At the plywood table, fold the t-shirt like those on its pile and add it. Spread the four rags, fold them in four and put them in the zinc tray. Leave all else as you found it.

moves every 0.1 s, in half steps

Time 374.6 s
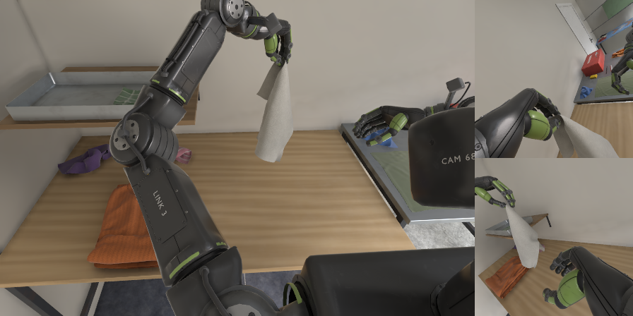C540 R587595389421558480474498597038t515520624i521573625m504573625r488574622l473576609e682577318 L531556413530591528433541438000t516456622i522442626m504445625r487450622l472448609e463568337

R501502514494528519500 L493466502504486496500
R501498514495524514500 L496468502505488497500
R499500510498520511500 L496476502504492498500
R499498504499512507500 L497486500501496499500
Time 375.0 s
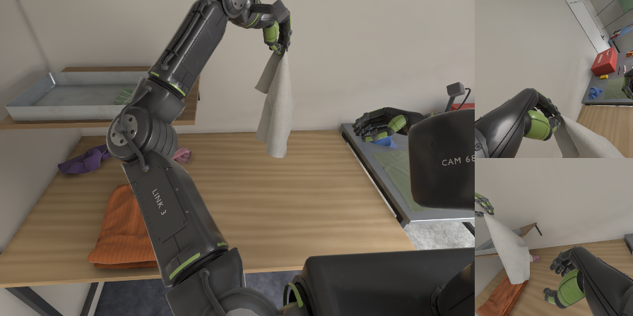C540 R588595393412548493492500600037t515521624i521573625m504573625r488573622l473576609e684577315 L530551414529590533440544433000t516456622i522442626m504445625r487450622l472448609e464565336

L497492497500498500500
R497498497
hold
hold
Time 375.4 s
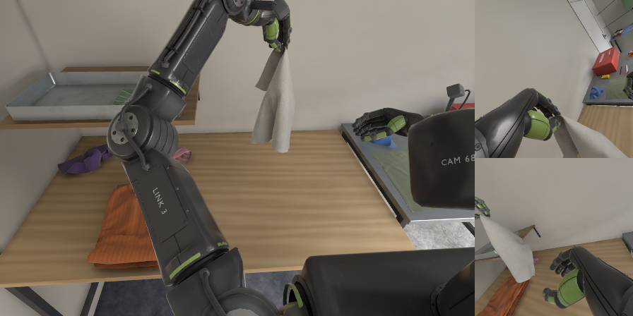C540 R588595393412547495494500600037t515521624i521573625m504573625r488573622l473576609e684577315 L530550414529590533440544433000t516456622i522442626m504445625r487450622l472448609e464564336

hold
hold
L497500495
hold
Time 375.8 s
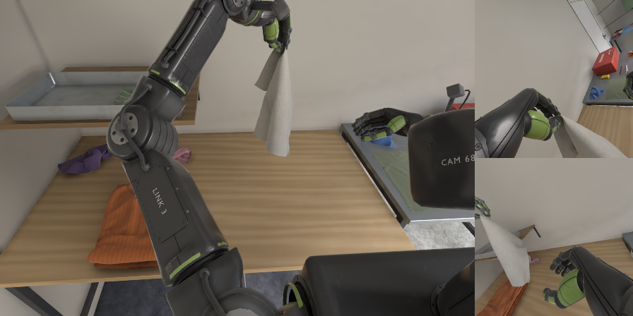C540 R588595393412547495494500600037t515521624i521573625m504573625r488573622l473576609e684577315 L530550414529590533440544433000t516456622i522442626m504445625r487450622l472448609e464564336

hold
hold
hold
hold
